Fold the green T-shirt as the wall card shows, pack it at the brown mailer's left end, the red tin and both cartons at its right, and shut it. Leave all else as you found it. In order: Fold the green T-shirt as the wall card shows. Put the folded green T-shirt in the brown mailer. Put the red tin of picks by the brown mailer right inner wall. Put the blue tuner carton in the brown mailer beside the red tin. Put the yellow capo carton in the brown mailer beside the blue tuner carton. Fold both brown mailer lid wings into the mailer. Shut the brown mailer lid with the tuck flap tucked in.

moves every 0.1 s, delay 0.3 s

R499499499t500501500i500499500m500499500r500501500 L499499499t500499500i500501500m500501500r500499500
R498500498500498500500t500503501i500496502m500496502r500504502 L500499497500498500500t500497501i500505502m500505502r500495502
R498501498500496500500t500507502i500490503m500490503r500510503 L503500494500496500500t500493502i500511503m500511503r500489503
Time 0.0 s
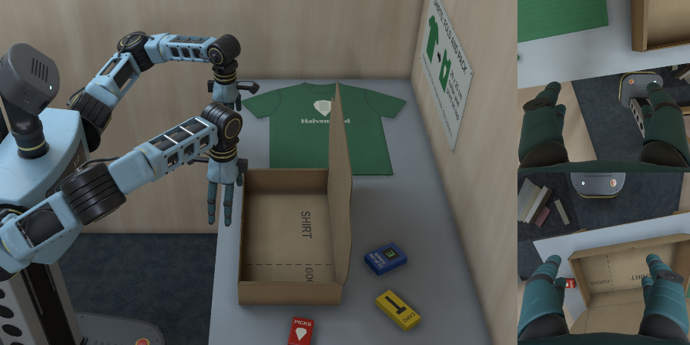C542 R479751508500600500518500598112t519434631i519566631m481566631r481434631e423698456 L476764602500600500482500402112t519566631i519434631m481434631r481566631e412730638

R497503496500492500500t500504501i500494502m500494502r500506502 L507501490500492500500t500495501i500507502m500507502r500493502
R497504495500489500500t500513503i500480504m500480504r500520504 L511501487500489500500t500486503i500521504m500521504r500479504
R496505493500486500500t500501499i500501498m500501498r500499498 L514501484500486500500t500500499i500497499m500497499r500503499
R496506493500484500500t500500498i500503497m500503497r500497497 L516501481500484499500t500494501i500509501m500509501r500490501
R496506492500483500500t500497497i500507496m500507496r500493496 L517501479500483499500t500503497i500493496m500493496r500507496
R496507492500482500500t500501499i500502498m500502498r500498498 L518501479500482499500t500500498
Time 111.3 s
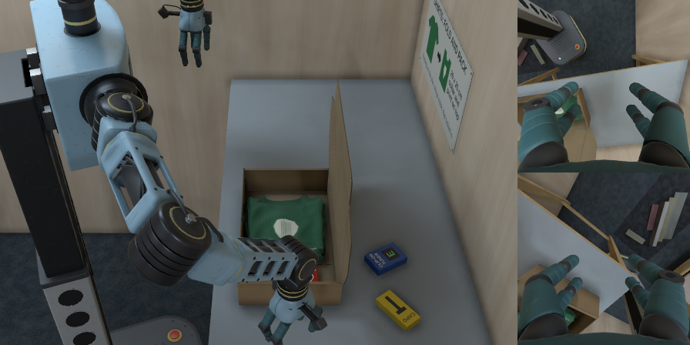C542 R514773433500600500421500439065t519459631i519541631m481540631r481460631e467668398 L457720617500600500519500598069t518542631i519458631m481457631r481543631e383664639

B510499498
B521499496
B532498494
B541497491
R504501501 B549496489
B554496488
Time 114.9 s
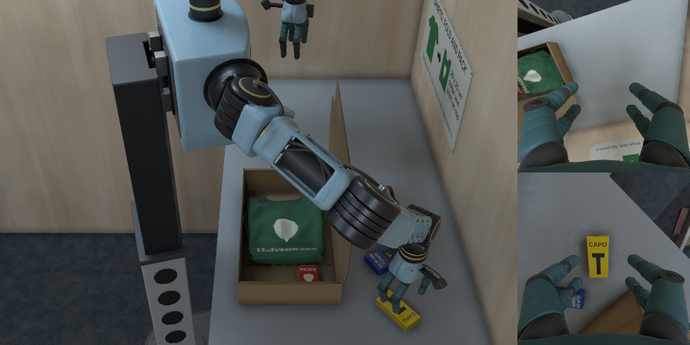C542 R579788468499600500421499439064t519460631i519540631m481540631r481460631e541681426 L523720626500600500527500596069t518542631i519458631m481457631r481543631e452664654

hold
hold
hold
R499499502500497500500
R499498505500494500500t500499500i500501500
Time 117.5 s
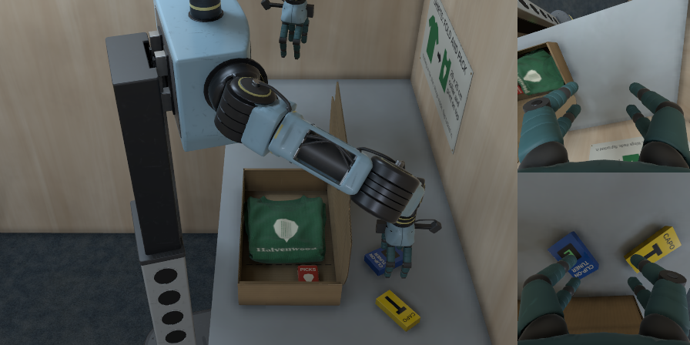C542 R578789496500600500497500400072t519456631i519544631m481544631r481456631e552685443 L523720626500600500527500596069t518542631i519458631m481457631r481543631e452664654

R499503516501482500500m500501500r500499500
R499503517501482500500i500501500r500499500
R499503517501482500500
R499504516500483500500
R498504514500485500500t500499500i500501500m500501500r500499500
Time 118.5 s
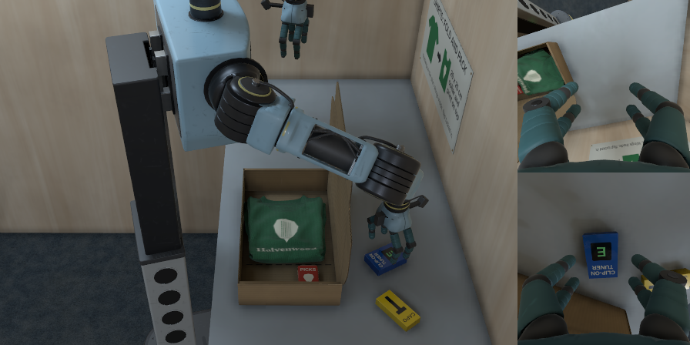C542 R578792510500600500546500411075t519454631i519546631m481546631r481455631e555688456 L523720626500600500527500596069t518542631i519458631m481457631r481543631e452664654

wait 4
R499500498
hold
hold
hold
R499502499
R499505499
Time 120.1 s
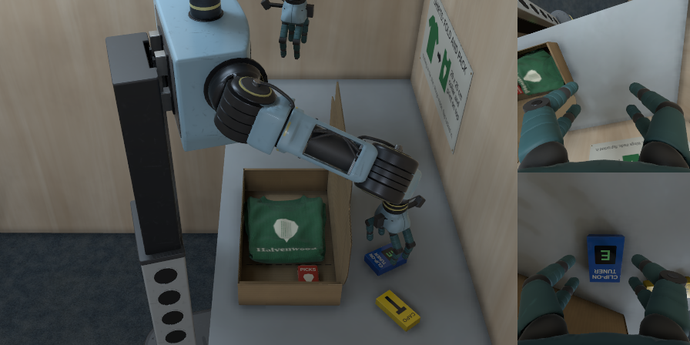C542 R578796511500600500549500413075t519454631i519546631m481546631r481454631e555690458 L523720626500600500527500596069t518542631i519458631m481457631r481543631e452664654

R499513500
R499510499
hold
hold
hold
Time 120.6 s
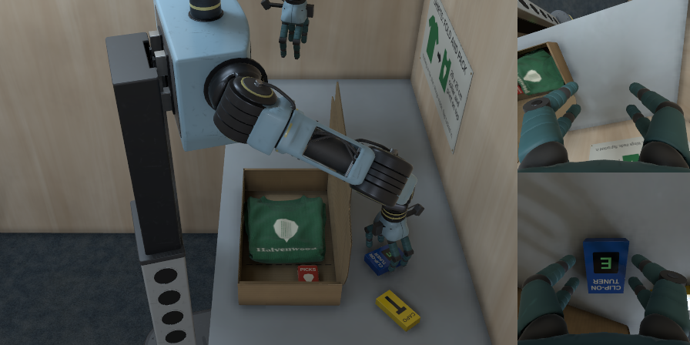C542 R578803511500600500547500412074t519455631i519545631m481545631r481455631e553695461 L523720626500600500527500596069t518542631i519458631m481457631r481543631e452664654

hold
R499500499
R499501499
R499502499
R499504499
R500504499
R499505499
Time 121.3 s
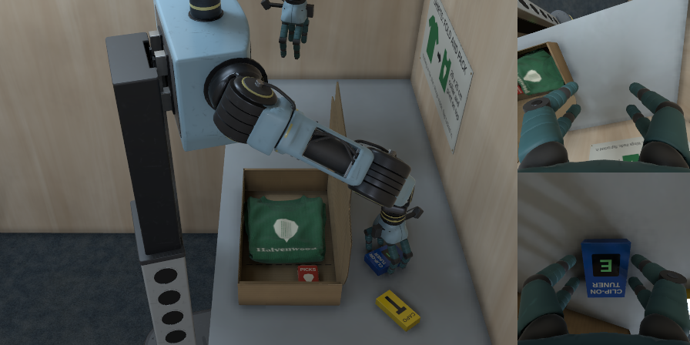C542 R578804511500600500547500412074t519455631i519545631m481545631r481455631e553695462 L523720626500600500527500596069t518542631i519458631m481457631r481543631e452664654

R499505499
R499505499
R500504499
R499500499
hold
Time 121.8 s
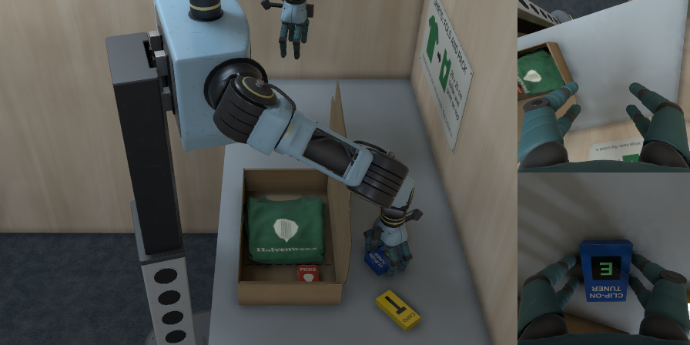C542 R578806511500600500547500412074t519455631i519545631m481545631r481455631e553696462 L523720626500600500527500596069t518542631i519458631m481457631r481543631e452664654

hold
hold
hold
hold
Rt500506500i500495500m500495500r500505500
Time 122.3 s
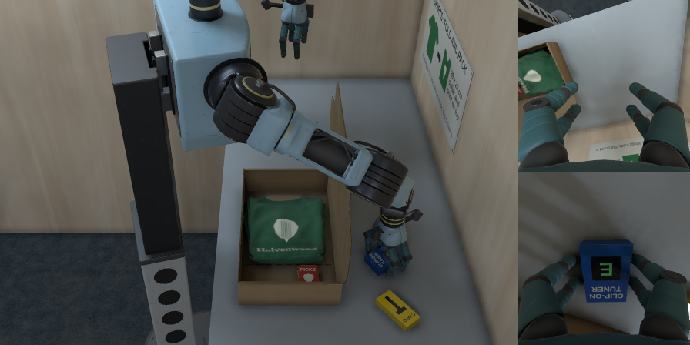C542 R578806511500600500547500412074t519455631i519545631m481545631r481455631e553697463 L523720626500600500527500596069t518542631i519458631m481457631r481543631e452664654

hold
Ri500494500m500495500r500506500
Rt500506500i500495500m500495500r500506500
Rt500505500i500495500m500495500r500505500
Rt500505500i500495500m500495500r500505500
Rt500505500i500495500m500495500r500505500
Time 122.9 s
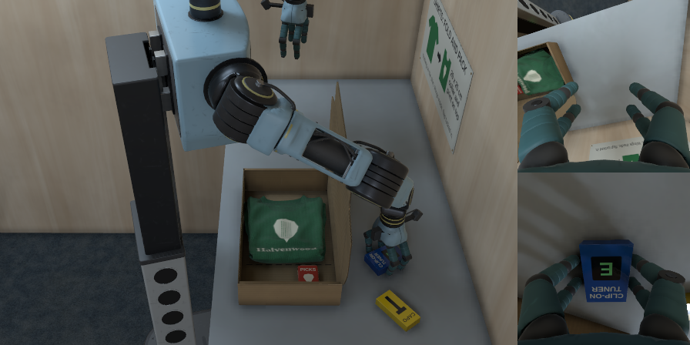C542 R578806511500600500547500412065t519460631i519541631m481542631r481459631e553697463 L523720626500600500527500596069t518542631i519458631m481457631r481543631e452664654

Rt500501500i500495500m500495500r500505500
Ri500500501m500499500r500505500
Rt500501500i500498500m500498500r500502500
Rt500505500i500493500m500493500r500507500
Rt500508499i500489499m500488499r500510499
Rm500489499
Ri500489499r500510499
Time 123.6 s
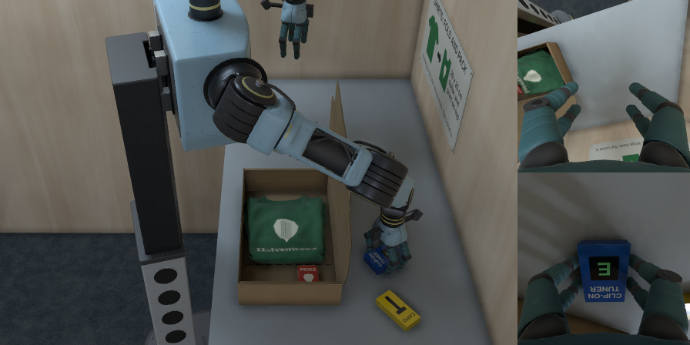C542 R578806511500600500547500412058t519464631i519538631m481538631r481464631e553696463 L523720626500600500527500596069t518542631i519458631m481457631r481543631e452664654

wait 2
R499494499500501500500
R499487499500502500500
R500479498500503500500
R499475497500504500500
R500477497500506500500
R499482496500509500500
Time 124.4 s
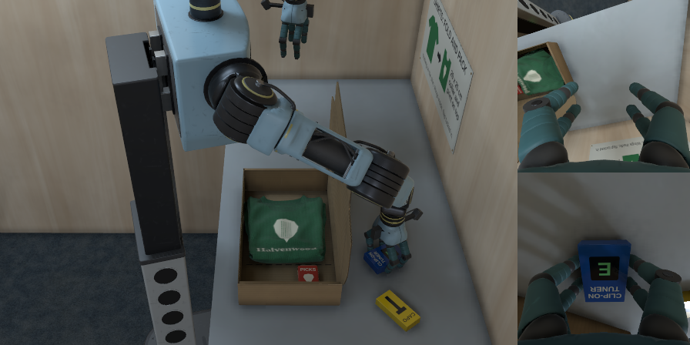C542 R578804511500600500547500411055t519465631i519537631m481537631r481465631e553696462 L523720626500600500527500596069t518542631i519458631m481457631r481543631e452664654

R500488493500512500500
R499492491500515500500
R499494488500516500500
R499495486500516500500
R499495483500516500500
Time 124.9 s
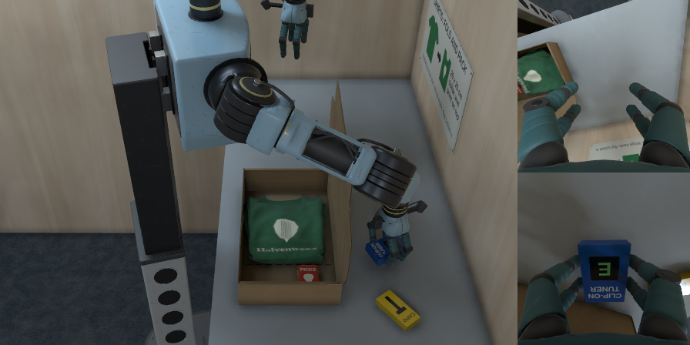C542 R578796510500600500537500407055t519465631i519537631m481537631r481465631e554690457 L523720626500600500527500596069t518542631i519458631m481457631r481543631e451664654

R499496481500516500500
R499496479500517500500
R499497477500517500500
R499497476500516500500
R499497475500516500500
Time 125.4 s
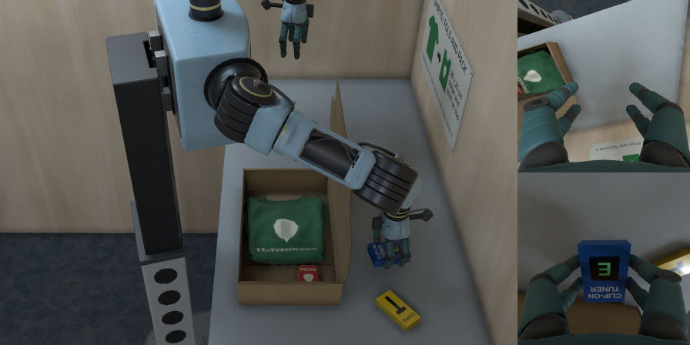C542 R578794503500600500513500401055t519465631i519537631m481537631r481465631e553688449 L523720626500600500527500596069t518542631i519458631m481457631r481543631e451664654

R499497474500516500500
R498497474500517500500
R498498474500516500500
R498498474500516500500
R499498475500516500500
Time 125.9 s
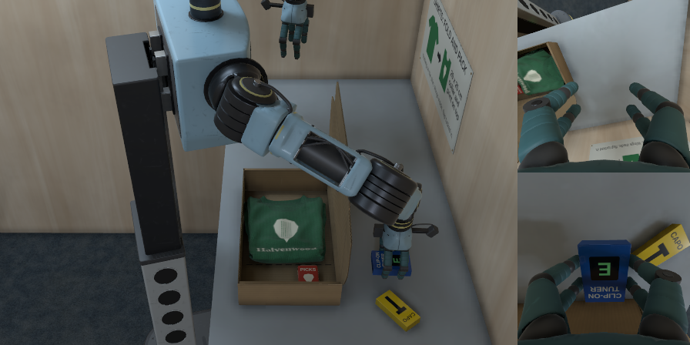C542 R577793494500600500491500400055t519465631i519537631m481537631r481465631e551687443 L523720626500600500527500596069t518542631i519458631m481457631r481543631e452664654

R499497475500517500500
R498496476500517500500
R498496477500516500500
R497496477500516500500
R496496475500516500500e492493486
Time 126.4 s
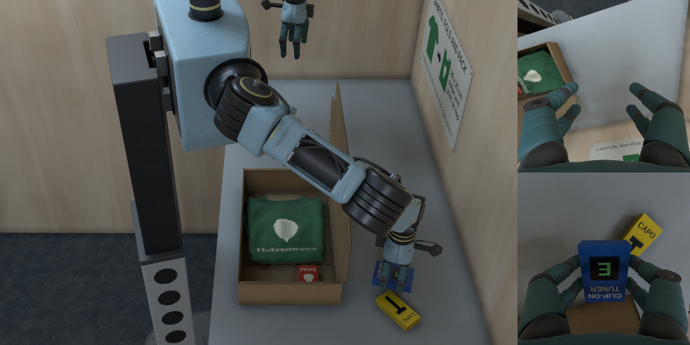C542 R577792483500600500467500406055t519465631i519537631m481537631r481465631e547685435 L523720626500600500527500596069t518542631i519458631m481457631r481543631e452664654

R495496473500516500500
R495496472500516501500
R494496472500516501500
R493497471500516500500
R491497470500517500500
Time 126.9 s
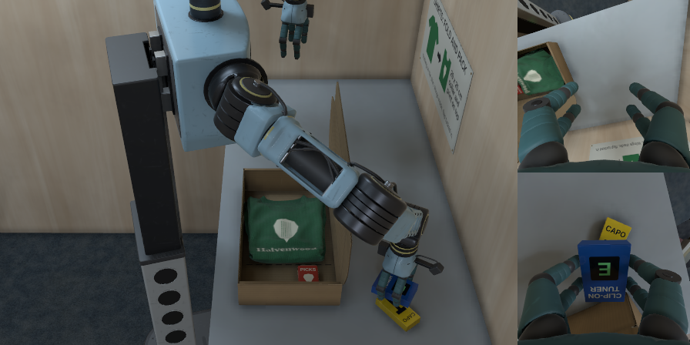C542 R576790472501600500444500417055t519465631i519537631m481537631r481465631e542682427 L523720626500600500527500596069t518542631i519458631m481457631r481543631e452664654

R490496470500517500500
R489496471500517500500
R488496472500516500500
R487496474500516500500
R487496475499516500500
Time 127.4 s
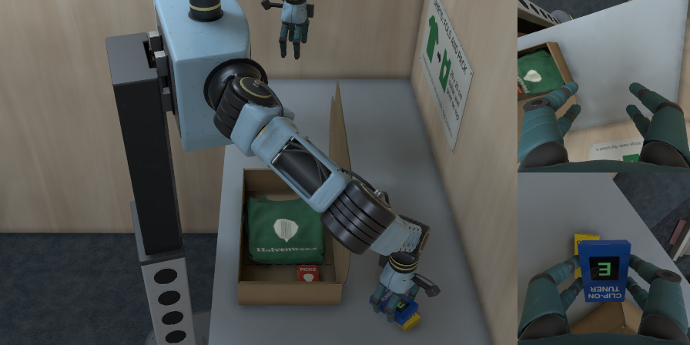C542 R573789461500600500427500431055t519465631i519537631m481537631r481465631e536680421 L523720626500600500527500596069t518542631i519458631m481457631r481543631e452664654

R486496477499516500500
R486496480500515500500
R490497486500511500500
hold
R498499498
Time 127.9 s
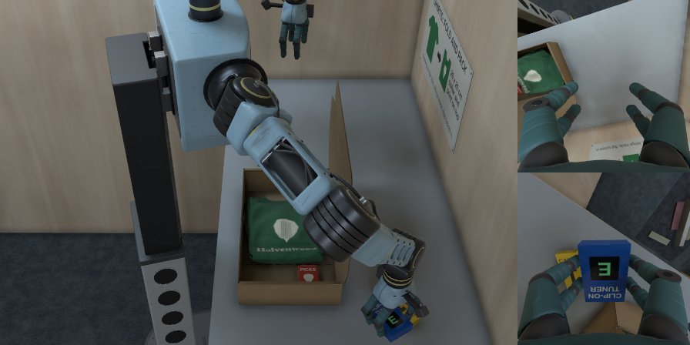C542 R567787449500600500412500453055t519465631i519537631m481537631r481465631e528676414 L523720626500600500527500596069t518542631i519458631m481457631r481543631e452664654

hold
hold
hold
hold
R499499501
